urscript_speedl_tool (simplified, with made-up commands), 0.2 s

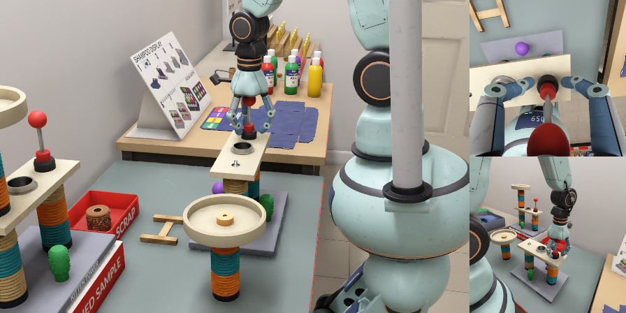R 34 478 1273, 0 100 0, 76 0 65, 50, tips 0 -33 147, 29 16 147, -28 17 146. Base. Camera 706, 0 40 92, 100 0 0

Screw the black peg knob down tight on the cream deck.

speedl(in_tool([0.000, 0.000, 0.005, 0.00, 0.01, -1.92]), a=5)
rq_move(166)
set_thumb([0.000, 0.000, 0.000])
set_index([0.000, 0.000, 0.000])
set_middle([0.000, 0.000, 0.000])
set_base([0.000, 0.000, 0.00])
